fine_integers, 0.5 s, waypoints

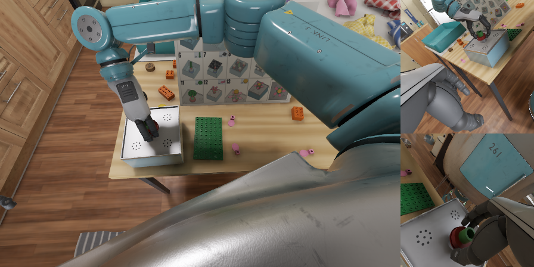R 401 11 118, -1 0 -100, -100 6 1, 47, tips 15 16 125, 24 77 126, 7 78 125. L 291 324 162, -14 -13 -98, -76 65 2, 28, tips 15 -17 124, 15 -77 126, 7 -43 74. Base. Camera 147 -26 490, 42 -19 -89, -41 -91 0
40077,1144,11790,21528,-22846,-126,4713,1452,1552,12451,2428,7749,12587,689,7782,12541,29063,32411,16162,12318,-26897,972,2802,1516,-1695,12447,1472,-7656,12563,664,-4337,7441,0,0,0

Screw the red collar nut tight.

40082,1136,11792,21765,-22667,26,3486,1552,2152,12451,2428,6938,12588,689,7282,12541,29082,32399,16187,12319,-26903,974,2804,1445,-1645,12450,1474,-7660,12561,665,-4340,7455,4,-4,0
